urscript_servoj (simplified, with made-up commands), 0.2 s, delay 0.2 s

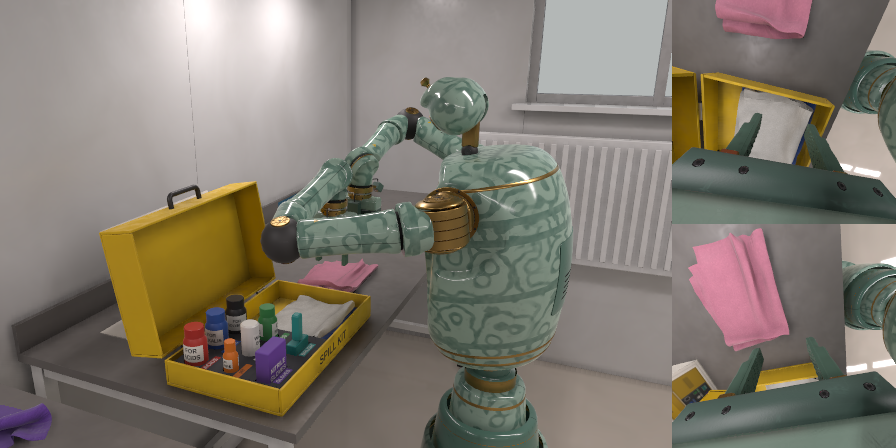R joints 124 26 -108 120 -102 86 -26, 396 -74 157, 5 1 -100, -100 -1 -5, 60. L joints 91 28 -74 121 136 -132 51, 395 87 156, 4 0 -100, -100 -3 -4, 60. Torso joints 289. Base. Camera -210 1314 667, 42 -86 -30, -90 -43 -1
right: servoj([2.1565, 0.4509, -1.8913, 2.0945, -1.7846, 1.5091, -0.4606])
right: rq_move(115)
left: servoj([1.5819, 0.4969, -1.2848, 2.1108, 2.3700, -2.3067, 0.8849])
left: rq_move(115)
set_torso([0.289])
set_base([0.000, 0.000, 0.0000])

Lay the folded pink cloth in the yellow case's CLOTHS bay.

right: servoj([2.1618, 0.6644, -1.9975, 2.1959, -1.8622, 1.4741, -0.5568])
right: rq_move(103)
left: servoj([1.5366, 0.2792, -1.3267, 1.9632, 2.2513, -2.2979, 0.9316])
left: rq_move(108)
set_base([0.000, 0.000, 0.0001])
